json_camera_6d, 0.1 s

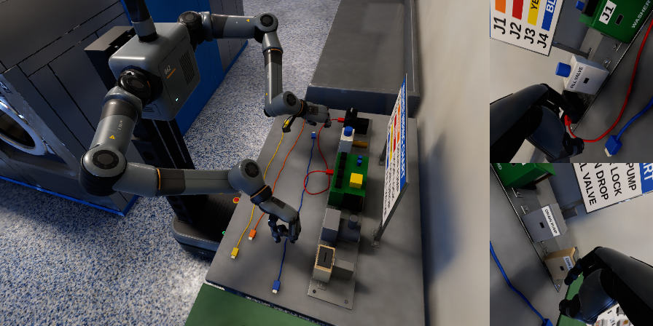R 115 217 783, 6 96 27, 94 4 -35, 12, tips 16 26 123, 25 66 125, 6 44 75, -13 41 66. L 307 -161 1117, 36 17 92, -93 -4 37, 16, tips 16 -24 123, 26 -69 125, 6 -43 75, -13 -40 67. Camera 844, -13 -66 -74
{"right": {"position": [0.115, 0.217, 0.783], "rotation": [0.348, -0.269, 0.898, 0.936, 0.043, -0.350], "gripper": 0.012, "thumb": [0.016, 0.026, 0.123], "index": [0.025, 0.066, 0.125], "middle": [0.006, 0.044, 0.075], "ring": [-0.013, 0.041, 0.066]}, "left": {"position": [0.307, -0.161, 1.117], "rotation": [-0.101, 0.985, -0.139, -0.929, -0.043, 0.368], "gripper": 0.016, "thumb": [0.016, -0.024, 0.123], "index": [0.026, -0.069, 0.125], "middle": [0.006, -0.043, 0.075], "ring": [-0.013, -0.040, 0.067]}}

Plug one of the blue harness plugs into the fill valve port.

{"right": {"position": [0.099, 0.254, 0.763], "rotation": [0.467, -0.230, 0.854, 0.884, 0.157, -0.441], "gripper": 0.012, "thumb": [0.016, 0.026, 0.123], "index": [0.025, 0.066, 0.125], "middle": [0.006, 0.044, 0.075], "ring": [-0.013, 0.041, 0.066]}, "left": {"position": [0.307, -0.147, 1.127], "rotation": [-0.019, 0.989, -0.146, -0.950, 0.028, 0.311], "gripper": 0.016, "thumb": [0.016, -0.024, 0.123], "index": [0.026, -0.069, 0.125], "middle": [0.006, -0.043, 0.075], "ring": [-0.013, -0.040, 0.066]}}
